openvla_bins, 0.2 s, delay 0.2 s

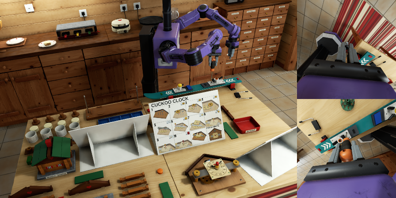R 463 -252 1795, 6 84 54, -100 1 9, 33. L 675 -361 2046, 7 82 57, 57 44 -69, 12. Base. Camera 1078, -6 -82 -57

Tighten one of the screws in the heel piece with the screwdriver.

127 128 128 122 53 77 1 128 128 128 128 128 128 0 128 128 128
